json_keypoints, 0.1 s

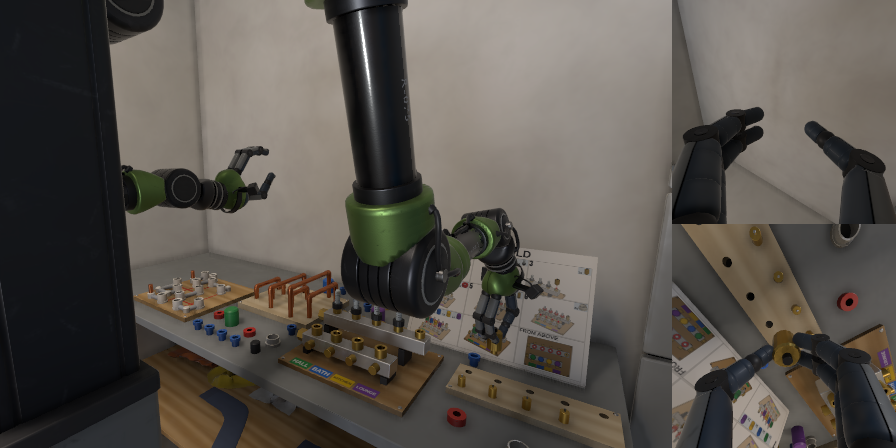R 564 -278 134, -6 2 -100, -90 43 6, 19, tips 0 -18 144, 12 18 146, -12 19 146. L 394 221 479, 88 0 47, 47 0 -88, 44, tips 0 31 145, 12 -30 147, -12 -30 147. Base. Camera -195 -395 481, 81 56 -17, 57 -82 0
{"right": {"points": [570.3, -280.0, 254.2, 581.4, -286.6, 133.3, 545.8, -269.7, 135.6], "thumb": [0.0, -18.2, 143.9], "index": [11.5, 17.7, 145.6], "middle": [-11.5, 19.0, 146.2]}, "left": {"points": [288.1, 221.1, 423.4, 409.2, 221.0, 450.9, 379.2, 221.0, 507.8], "thumb": [0.0, 31.5, 145.4], "index": [11.5, -30.0, 146.7], "middle": [-11.5, -30.0, 146.7]}, "base": [0.0, 0.0, 0.000]}

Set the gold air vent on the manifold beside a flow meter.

{"right": {"points": [563.0, -206.1, 271.6, 567.5, -207.1, 151.0, 543.5, -201.4, 152.6], "thumb": [0.0, 4.7, 133.9], "index": [11.5, -0.3, 138.6], "middle": [-11.5, -3.9, 136.4]}, "left": {"points": [288.0, 221.1, 423.3, 409.1, 221.0, 450.8, 379.1, 221.1, 507.9], "thumb": [0.0, 31.7, 145.4], "index": [11.5, -30.3, 146.8], "middle": [-11.5, -30.3, 146.8]}, "base": [-0.1, 0.0, 0.000]}
